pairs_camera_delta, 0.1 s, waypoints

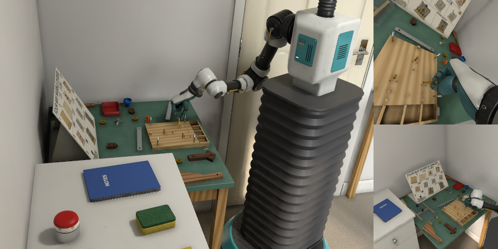R -34 -33 1922, -6 86 50, -99 -11 7, 0, tips 16 39 124, 16 56 125, 6 44 68, -10 41 61, -22 40 55. Base. Camera 978, 6 -87 -49

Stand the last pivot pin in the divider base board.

position x=-2 y=+1 z=+0 grip=+1 thumb thumb_x=+1 thumb_y=+5 thumb_z=-1 index index_x=+1 index_y=-5 index_z=-2 middle middle_x=+0 middle_y=+0 middle_z=+1 ring ring_x=+0 ring_y=-1 ring_z=+0 little little_x=+0 little_y=+0 little_z=+0 | base forward=+0 left=+0 turn_left=+0.0
